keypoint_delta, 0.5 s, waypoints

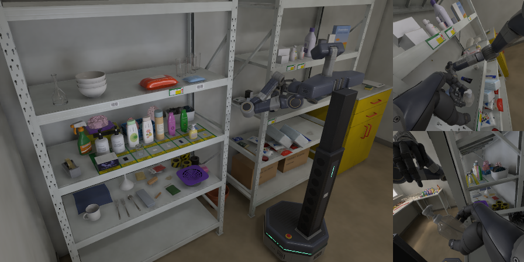R 655 828 2024, 20 55 -81, -94 -11 -31, 45, tips 15 16 124, 24 76 125, 6 76 125, -10 43 55, -22 42 51. L 646 686 1909, 18 95 25, -37 30 -88, 70, tips 15 -4 125, 23 -90 125, 6 -89 126, -10 -40 66, -21 -39 60. Base. Camera 942, 0 47 88, 100 0 0

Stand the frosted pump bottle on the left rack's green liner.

R524533490508447477534463486t504540487i498478495m499480494r500500500l500500500 L561559552462497510482508493t500500500i500500500m500500500r500500500l500500500 B500500500
